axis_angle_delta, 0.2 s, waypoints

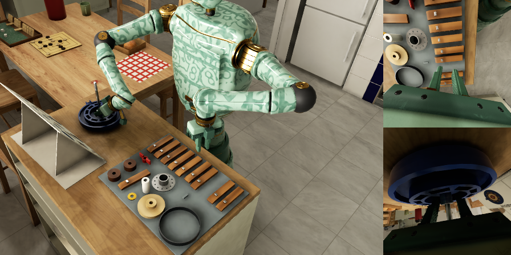R 464 -259 47, 18 -74 -65, 97 24 0, 40. L 383 305 180, 0 -1 -100, -95 32 0, 24. Base. Camera 1035 870 1033, -54 -52 -66, -71 70 4

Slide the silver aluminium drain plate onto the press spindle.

right position: -0.3 1.9 2.1; rotation: 0.00 0.04 1.00 2.0
left position: -0.1 3.0 0.1; rotation: -0.37 0.87 0.33 0.1
base: 0.0 0.0 0.0
